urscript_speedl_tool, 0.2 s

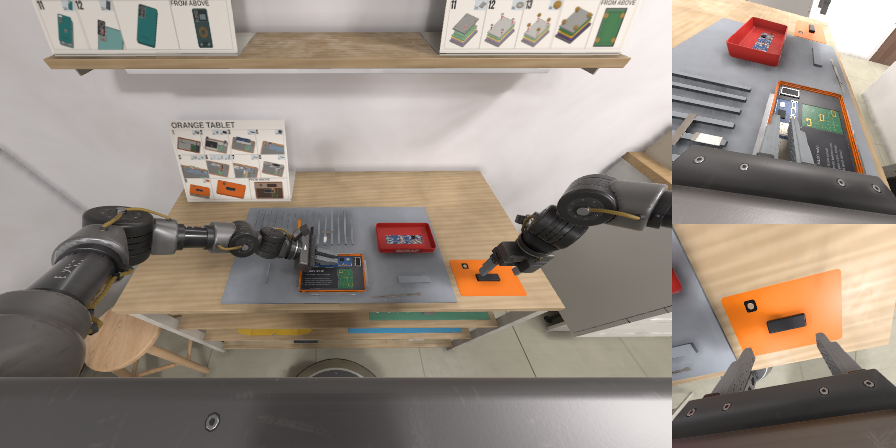R 471 589 289, 0 100 0, 100 0 1, 86. L -10 642 358, 87 49 2, 2 2 -100, 13. Base. Head 0 52. Camera 669, 0 79 62, 100 0 0

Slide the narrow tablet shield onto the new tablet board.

speedl(in_tool([0.000, 0.000, 0.000, 0.00, 0.00, 0.00]), a=5) # right
rq_move(57) # right
speedl(in_tool([0.016, -0.003, -0.019, 0.06, -0.04, -0.07]), a=5) # left
rq_move(226) # left
set_base([0.000, 0.000, 0.00])
set_head([0.00, 0.00])
